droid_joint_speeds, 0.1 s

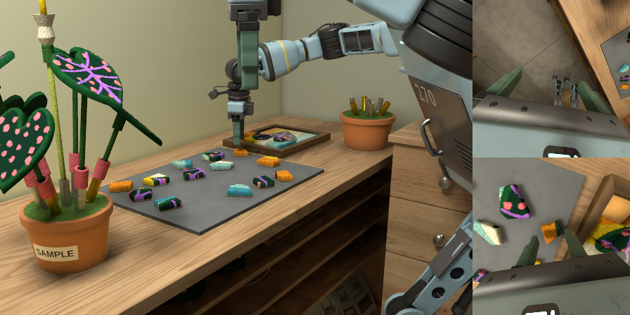R joints 100 71 -89 84 -94 75 26, 493 -518 62, 1 0 -100, -22 -98 -1, 51. L joints 129 48 -74 90 100 -115 45, 512 305 373, -1 -1 -100, 0 -100 1, 110. Torso joints 412. Base. Camera 553 1019 470, -3 -96 -29, -100 4 -2

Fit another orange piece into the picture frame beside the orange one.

[-0.14, -0.06, -0.03, -0.08, -0.03, -0.17, -0.01, 0.53, 0.00, 0.01, 0.00, 0.01, 0.00, 0.00, 0.00, 0.00, 0.000, 0.000, 0.000, 0.00]
